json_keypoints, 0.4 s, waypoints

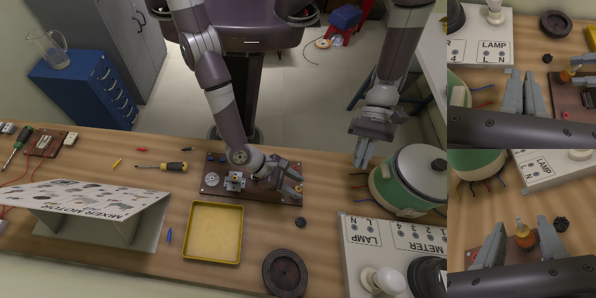R 479 253 93, 15 84 -53, 98 -17 0, 45. L 423 401 176, 77 -13 -63, -17 -99 -1, 7. Base. Camera 738 89 738, -49 -10 -87, -14 99 -4
{"right": {"points": [460.9, 152.6, 156.4, 446.8, 258.6, 92.8, 511.2, 247.1, 93.1]}, "left": {"points": [330.8, 416.5, 251.3, 420.8, 388.3, 175.9, 425.3, 414.7, 176.2]}, "base": [0.0, 0.0, 0.000]}

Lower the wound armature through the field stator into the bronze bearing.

{"right": {"points": [462.5, 160.4, 147.3, 448.9, 266.4, 83.7, 513.2, 254.8, 84.1]}, "left": {"points": [330.7, 416.3, 251.6, 420.5, 387.1, 176.2, 425.3, 415.1, 176.4]}}
